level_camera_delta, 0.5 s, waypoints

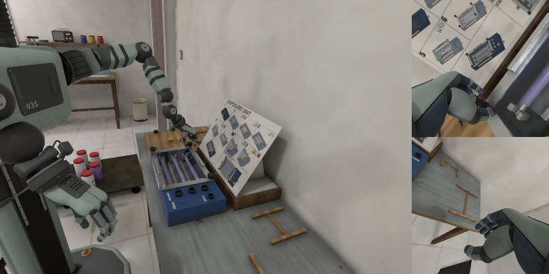R -202 337 304, 0 100 0, 99 0 -17, 35, tips 12 15 104, 17 62 105, 3 63 105, -10 63 102. L -60 485 963, 0 100 0, -97 0 -24, 19, tips 12 -18 104, 12 -62 106, 5 -37 62, -8 -34 55. Base. Camera 1376, 2 42 91, 100 -4 0

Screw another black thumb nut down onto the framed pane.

R497498503500500500501t500500500i499500500m500500500r500500500 L480500523499493500499t499500500i500502500m500500500r500500500 B500500500
